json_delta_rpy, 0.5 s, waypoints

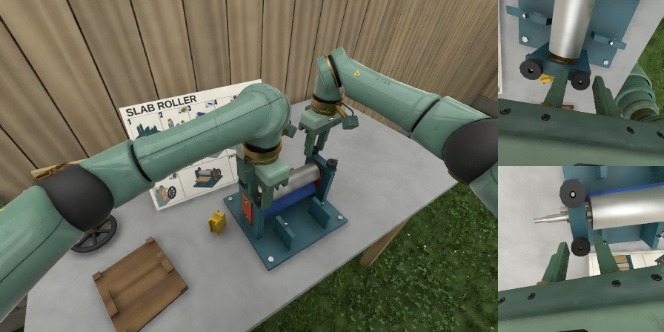R 624 -232 170, 0 1 -100, -52 86 0, 37. L 472 -62 172, 0 0 -100, -88 -47 0, 37. Base. Head -6 43. Camera 155 -8 562, 73 -7 -68, -10 -100 0

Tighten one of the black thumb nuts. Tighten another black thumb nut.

{"right": {"position": {"x": -0.8, "y": 0.1, "z": 0.3}, "rotation": {"roll": -0.3, "pitch": 0.3, "yaw": 63.0}}, "left": {"position": {"x": -0.4, "y": 1.0, "z": 0.5}, "rotation": {"roll": -0.4, "pitch": 0.1, "yaw": 59.3}}}
